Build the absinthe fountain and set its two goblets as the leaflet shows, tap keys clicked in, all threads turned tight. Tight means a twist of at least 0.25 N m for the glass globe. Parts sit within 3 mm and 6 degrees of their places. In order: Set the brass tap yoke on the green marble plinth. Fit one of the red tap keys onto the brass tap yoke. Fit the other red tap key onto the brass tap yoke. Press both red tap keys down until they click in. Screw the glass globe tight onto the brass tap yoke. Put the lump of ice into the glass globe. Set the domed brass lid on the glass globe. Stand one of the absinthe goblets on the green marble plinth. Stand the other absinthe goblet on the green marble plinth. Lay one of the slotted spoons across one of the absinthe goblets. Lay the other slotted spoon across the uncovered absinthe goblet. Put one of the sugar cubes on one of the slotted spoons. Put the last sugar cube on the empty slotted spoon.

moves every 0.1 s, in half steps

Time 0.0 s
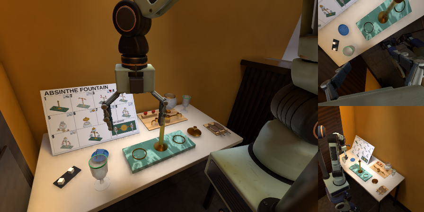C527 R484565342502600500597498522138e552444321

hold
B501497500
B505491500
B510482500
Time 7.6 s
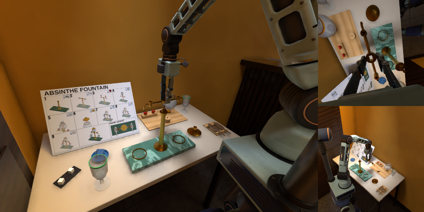C527 R510570414500600501549501413037e549455352

R480432428
R480442426
R482458427
R485476437
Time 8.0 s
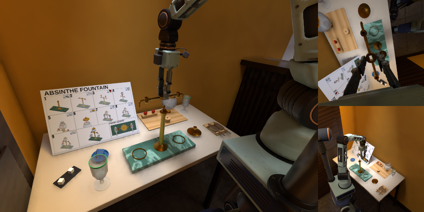C527 R506559398500600501549501413037e558448342

R489490452
R492502473
R496506489
R498504498
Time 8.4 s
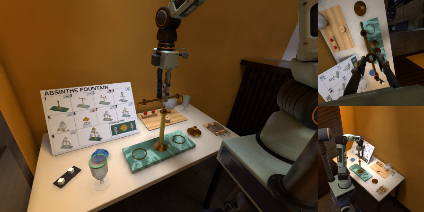C527 R504560393500600500549500413037e560447339

hold
hold
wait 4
R505502491
R511506481
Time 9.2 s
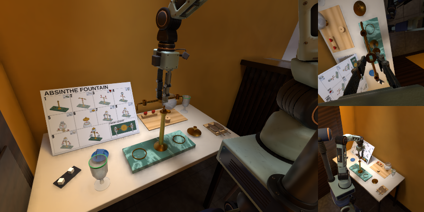C527 R505560392500600500550500413037e561447339

R514508476
R516508476
R511506481
R505502491
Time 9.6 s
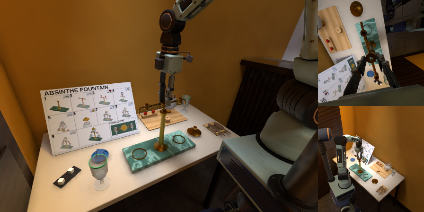C527 R508562388500600500550501413037e564445338

R502502498
R500504498
R500508498
R500512500
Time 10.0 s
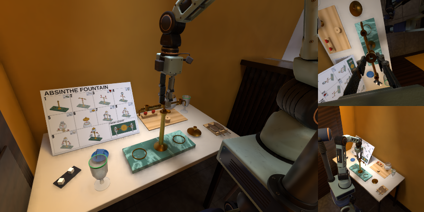C527 R508563387500600500550500413037e564445338

R502518500
R502524500
R500526500
R500526500
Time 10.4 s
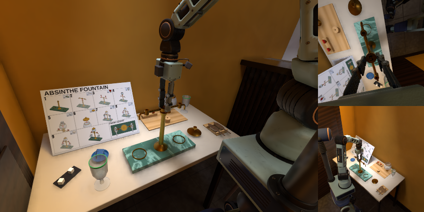C527 R508569388500600500550500413037e561446338

R500520500
R500512500
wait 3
R500506500
R500504500
R500502500
R500500500
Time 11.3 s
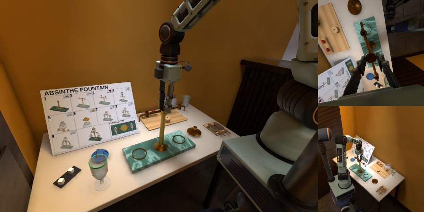C527 R508570387500600500550500413037e559447339

hold
hold
hold
R500502500
hold
R500504500
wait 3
R498504500
R500504502
hold
R502504500
hold
hold
R502504498
hold
R501504496
R498504498500498500500
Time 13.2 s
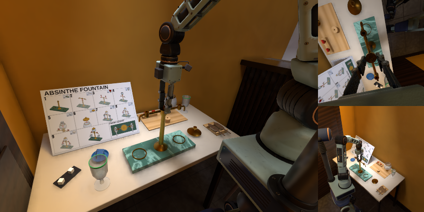C527 R508570387500600500549500413037e560447339

hold
R498504498
R496504497
R496504499
R496504501
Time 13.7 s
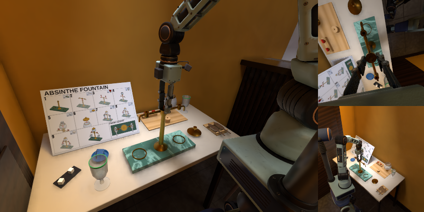C527 R508570387500600500550500413037e559447339

R497504504
R499504504
R501504504
R503504505
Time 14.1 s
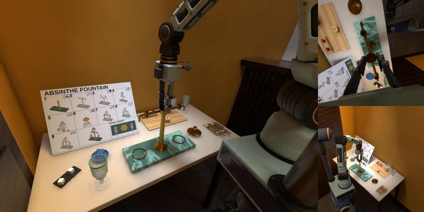C527 R508570388500600500550500414037e559447339

R505504505
R508504503
hold
R508504501
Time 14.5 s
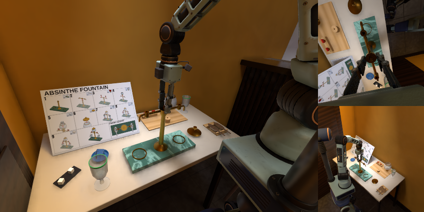C527 R508570388499600500550500414037e560447339

R510504499
hold
R511504496
hold
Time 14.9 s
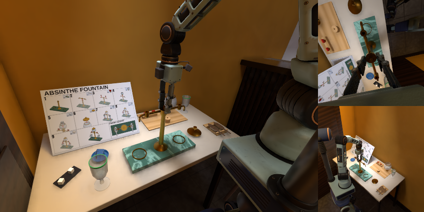C527 R508570387499600500550501414037e560447339

R509506495
R507506497
R503506496
R500506498
R498506498500498498500
